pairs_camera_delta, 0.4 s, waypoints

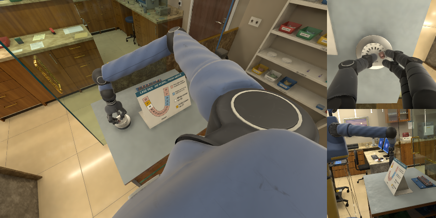R -329 75 908, -4 64 76, -80 43 -41, 15, tips 0 -22 177, 15 18 178, -15 13 177. Base. Head -45 52. Camera 1728, 0 -61 -79

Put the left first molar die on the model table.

position x=+0 y=-37 z=-23 rotation rx=+0.6 ry=-1.4 rz=-0.7 grip=+1 thumb thumb_x=+0 thumb_y=+1 thumb_z=+0 index index_x=+0 index_y=+1 index_z=+1 middle middle_x=+0 middle_y=+5 middle_z=+1 | base forward=+0 left=+0 turn_left=+0.0
